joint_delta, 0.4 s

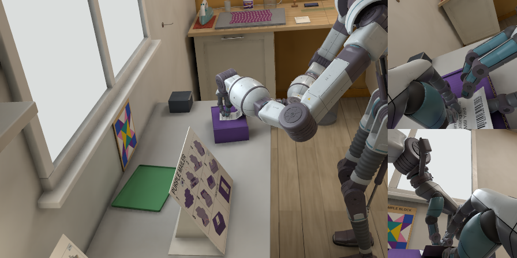R joints 30 33 -71 110 -78 -70 124, 580 -3 930, 90 25 -35, 42 -32 85, 27, tips 20 31 153, 30 80 154, 6 78 154. L joints 58 35 -60 100 65 -61 -13, 646 11 913, 0 0 -100, -42 91 -1, 0, tips 19 -51 151, 31 -62 153, 6 -62 153. Torso joints 550. Base. Camera 398 1988 1941, 18 -86 -48, -98 -14 -11

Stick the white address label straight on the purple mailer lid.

R497509492519499490494483t502509499i500498500m500501500 L496499497495494505496500t503486496i498508497m500503499 T499 B500500500
